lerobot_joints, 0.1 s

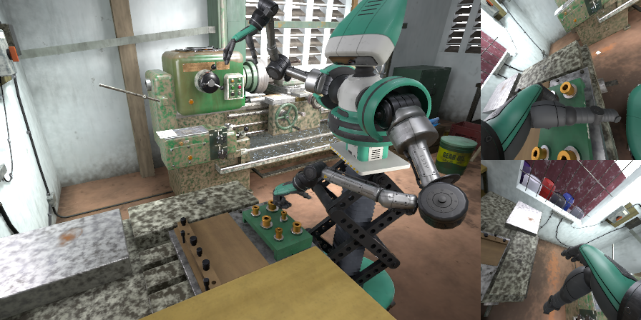R joints 109 46 -49 103 77 -115 47, 456 -202 586, 0 0 -100, 100 0 0, 96, tips 15 -12 123, 21 106 124, 4 106 125, -13 107 122, -28 104 102. L joints 0 59 -29 136 38 -54 9, 331 133 98, 0 0 -100, -71 71 0, 22, tips 98 4 91, 19 -32 98, 6 -34 96, -9 -33 93, -21 -38 55. Torso joints 255. Base. Camera 581 959 683, -9 -90 -42, -99 10 -1
{"right_j1.pos": 108.6, "right_j2.pos": 46.5, "right_j3.pos": -48.7, "right_j4.pos": 102.6, "right_j5.pos": 77.1, "right_j6.pos": -114.9, "right_j7.pos": 47.0, "right_grip.pos": 100, "right_thumb_x.pos": 14.9, "right_thumb_y.pos": -12.0, "right_thumb_z.pos": 123.1, "right_index_x.pos": 21.1, "right_index_y.pos": 105.6, "right_index_z.pos": 124.2, "right_middle_x.pos": 3.9, "right_middle_y.pos": 106.3, "right_middle_z.pos": 125.3, "right_ring_x.pos": -12.6, "right_ring_y.pos": 106.7, "right_ring_z.pos": 121.6, "right_little_x.pos": -28.2, "right_little_y.pos": 104.4, "right_little_z.pos": 102.2, "left_j1.pos": 0.3, "left_j2.pos": 59.2, "left_j3.pos": -29.3, "left_j4.pos": 136.1, "left_j5.pos": 37.9, "left_j6.pos": -54.2, "left_j7.pos": 9.4, "left_grip.pos": 23, "left_thumb_x.pos": 97.6, "left_thumb_y.pos": 4.0, "left_thumb_z.pos": 90.8, "left_index_x.pos": 19.0, "left_index_y.pos": -32.0, "left_index_z.pos": 97.5, "left_middle_x.pos": 5.5, "left_middle_y.pos": -34.4, "left_middle_z.pos": 95.9, "left_ring_x.pos": -9.5, "left_ring_y.pos": -33.2, "left_ring_z.pos": 93.0, "left_little_x.pos": -20.9, "left_little_y.pos": -38.0, "left_little_z.pos": 54.8, "t1.pos": 255.3, "forward.pos": 0.0, "left.pos": 0.0, "turn_left.pos": 0.0}

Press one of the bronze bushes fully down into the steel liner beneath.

{"right_j1.pos": 108.6, "right_j2.pos": 46.5, "right_j3.pos": -48.7, "right_j4.pos": 102.6, "right_j5.pos": 77.1, "right_j6.pos": -114.9, "right_j7.pos": 47.0, "right_grip.pos": 100, "right_thumb_x.pos": 14.9, "right_thumb_y.pos": -12.0, "right_thumb_z.pos": 123.1, "right_index_x.pos": 21.1, "right_index_y.pos": 105.6, "right_index_z.pos": 124.3, "right_middle_x.pos": 3.9, "right_middle_y.pos": 106.3, "right_middle_z.pos": 125.3, "right_ring_x.pos": -12.6, "right_ring_y.pos": 106.7, "right_ring_z.pos": 121.6, "right_little_x.pos": -28.2, "right_little_y.pos": 104.3, "right_little_z.pos": 102.2, "left_j1.pos": -1.5, "left_j2.pos": 58.6, "left_j3.pos": -30.3, "left_j4.pos": 135.4, "left_j5.pos": 35.2, "left_j6.pos": -52.5, "left_j7.pos": 9.6, "left_grip.pos": 17, "left_thumb_x.pos": 110.7, "left_thumb_y.pos": -2.9, "left_thumb_z.pos": 74.6, "left_index_x.pos": 18.9, "left_index_y.pos": -31.9, "left_index_z.pos": 98.2, "left_middle_x.pos": 5.5, "left_middle_y.pos": -34.5, "left_middle_z.pos": 95.8, "left_ring_x.pos": -9.4, "left_ring_y.pos": -33.2, "left_ring_z.pos": 97.1, "left_little_x.pos": -20.8, "left_little_y.pos": -38.0, "left_little_z.pos": 54.8, "t1.pos": 255.3, "forward.pos": 0.0, "left.pos": 0.0, "turn_left.pos": 0.0}
